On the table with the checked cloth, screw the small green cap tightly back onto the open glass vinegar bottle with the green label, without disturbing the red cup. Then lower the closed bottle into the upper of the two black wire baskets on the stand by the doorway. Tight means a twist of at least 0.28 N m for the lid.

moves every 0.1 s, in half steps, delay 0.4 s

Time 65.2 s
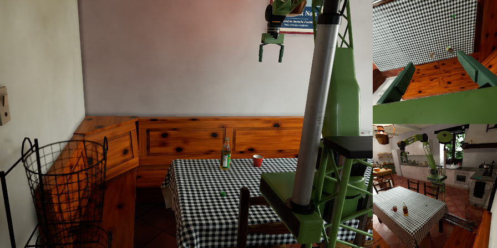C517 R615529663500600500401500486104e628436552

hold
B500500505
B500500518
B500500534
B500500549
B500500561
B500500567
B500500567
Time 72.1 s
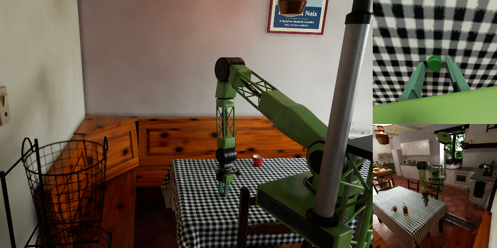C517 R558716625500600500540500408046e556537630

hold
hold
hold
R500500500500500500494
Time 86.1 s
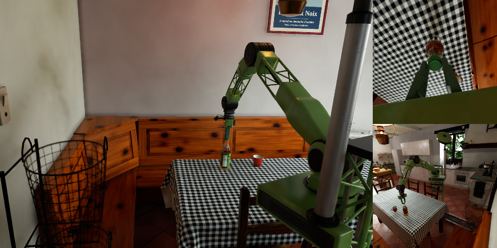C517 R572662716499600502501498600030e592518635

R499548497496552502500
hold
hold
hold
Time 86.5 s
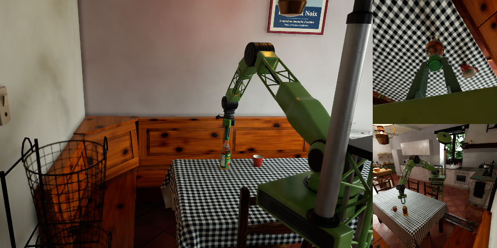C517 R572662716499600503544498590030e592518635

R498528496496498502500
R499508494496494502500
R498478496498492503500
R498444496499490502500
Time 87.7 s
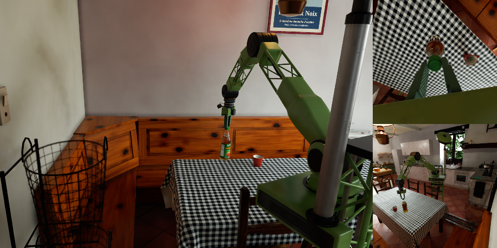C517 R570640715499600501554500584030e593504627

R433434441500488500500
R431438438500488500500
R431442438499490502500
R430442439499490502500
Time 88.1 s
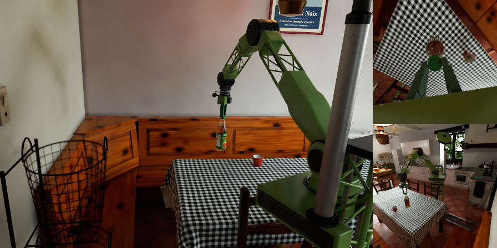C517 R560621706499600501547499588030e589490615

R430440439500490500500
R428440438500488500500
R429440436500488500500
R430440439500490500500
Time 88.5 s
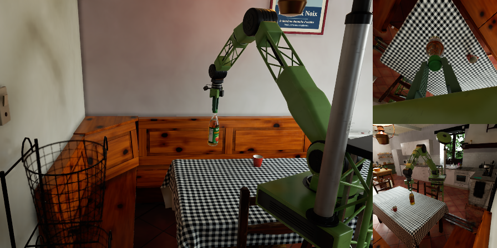C517 R545608693498600501540499592030e582480603

R430440439500490500500
R430440439500488500500
R431442438499488502500
R431440438499490502500
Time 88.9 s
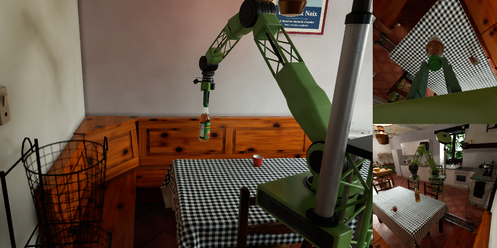C517 R529596680498600501532499595030e575471591

R431440438500490500500
R430440439500490500500
R430440439500490500500
R430440439500490500500
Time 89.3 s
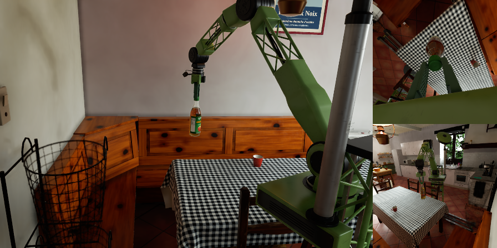C517 R514584666498600501524499597030e570465580

R430440439500490500500
R430442439499490502500
R433444439499490502500
R435444443500490500500
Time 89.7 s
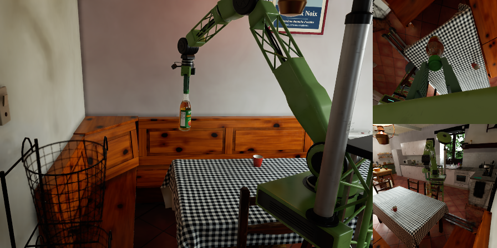C517 R499572653498600501516499599030e564460569

R442450450500490500500
R451458458500490500500
R464466467500490500500
R473472475500492500500
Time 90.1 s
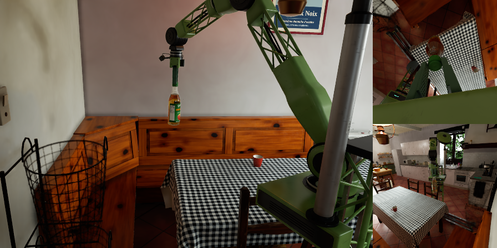C517 R484561640498600501509500600030e559458560

R486484486
hold
hold
hold
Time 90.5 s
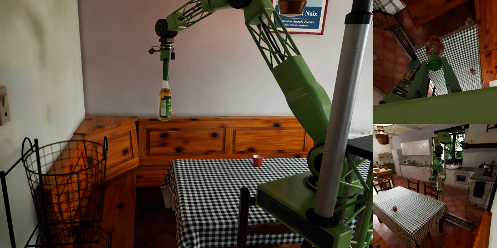C517 R473552631498600501501499600030e555457555

hold
B501502505
B503507517
B505513531
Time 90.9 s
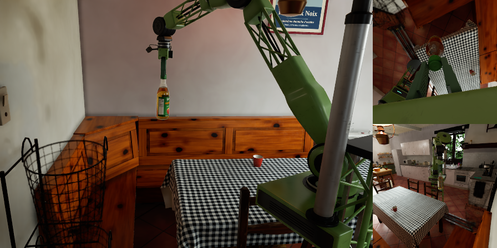C517 R471551629498600500500500600030e555457554

B507519544
B510523555
B513526564
B515528571
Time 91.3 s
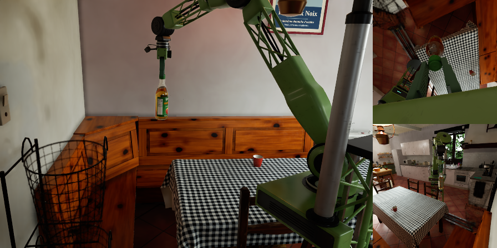C517 R467551626499600501498499600030e552457552

B517529574
R501492498 B519529575
B521527573
B521523568
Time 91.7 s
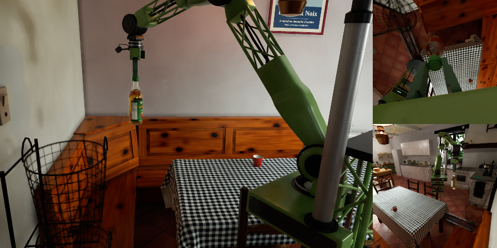C517 R435551596498600500482499598030e530457536

B519519561
B516516551
B513512539
B509507526
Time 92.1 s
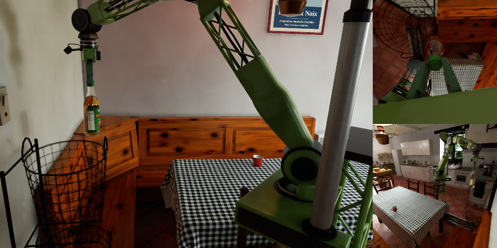C517 R397551548498600500461499592030e503457511

B504503512
hold
hold
hold
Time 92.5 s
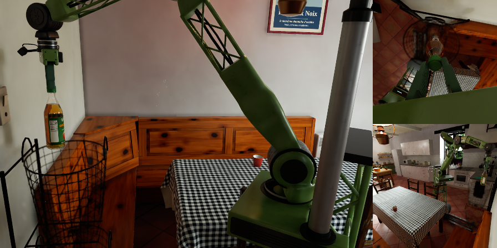C517 R377551511498600500447500584030e488457492

hold
hold
hold
R512504503
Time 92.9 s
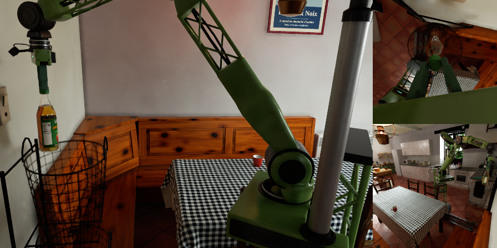C517 R375551507498600499445500583030e486457490

R522516507
R536526512
R542536516
R547552516
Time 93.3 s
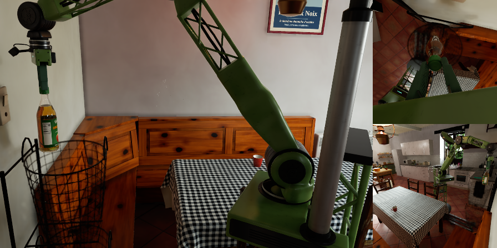C517 R375551507498600499445500583030e486457490

R543568514
R529584510
R516594505
R505598503
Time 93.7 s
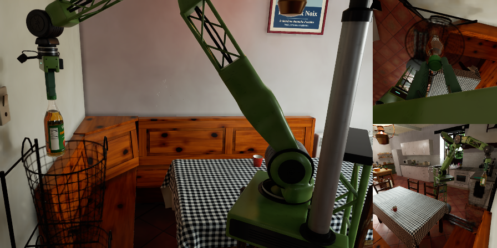C517 R381558509498600499445499583030e490454491

R502600501
R501598498
R501600498
R500598500
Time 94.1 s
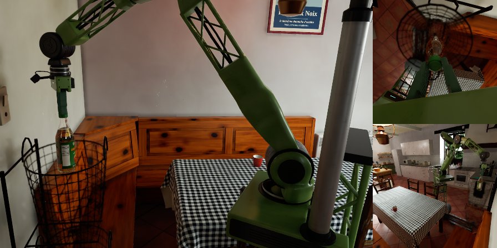C517 R388576511498600499445500583030e488456493

R502598501
R502598501
R500596500
R500588500
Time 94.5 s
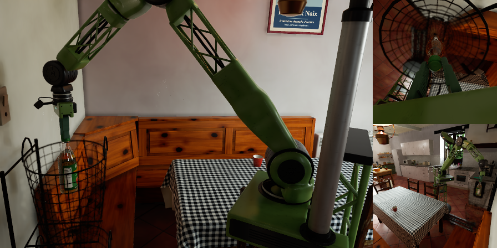C517 R388599511498600499445500583030e478464495

R501576498
R501558498
R502544501
R502528501
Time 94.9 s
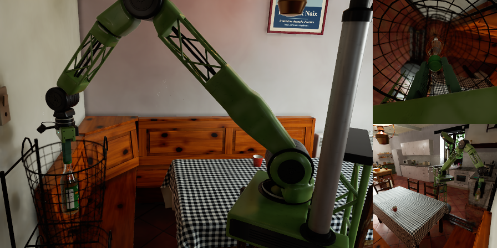C517 R388622511499600499445500583030e467474497

R502514501
R501502498
hold
R500494500
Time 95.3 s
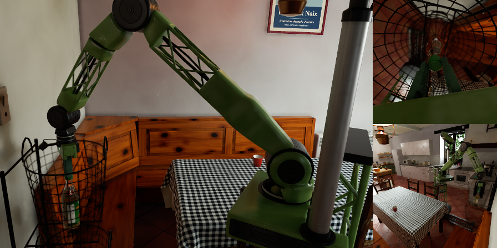C517 R388637511498600499445500583030e459482498

hold
hold
R501498498
R500502500
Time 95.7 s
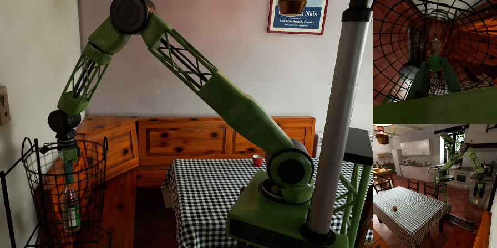C517 R388640511498600499445500583030e458484498

R500504500
R502504501
R503504499
R500504500
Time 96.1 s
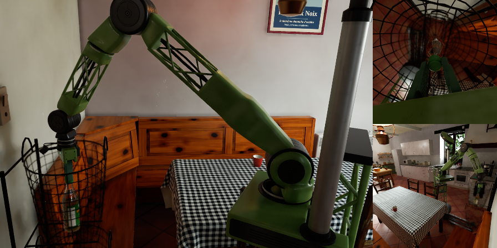C517 R388640511498600499445500583030e458484498

R500504500
R500504500
R500494500
R500494500
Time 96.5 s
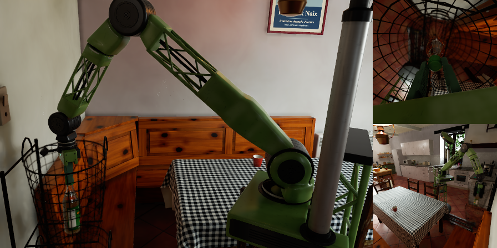C517 R388642511498600499445500583030e457485499

hold
hold
hold
hold
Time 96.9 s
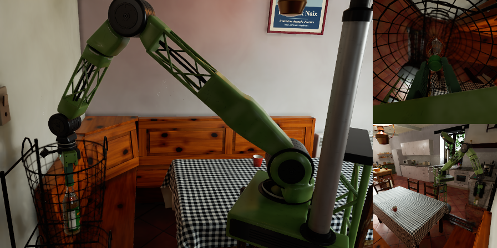C517 R388643511498600499445500583030e456486499

R502494501500500500528
R502500501
hold
hold
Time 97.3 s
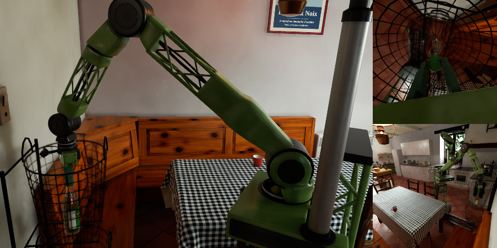C517 R388643511498600499445500583030e456486499

hold
hold
hold
R500494500
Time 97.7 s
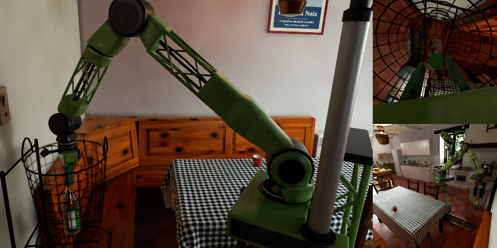C517 R388643512498600499445500583053e456486499

R500484500
R500470500
R500458500
R500442500
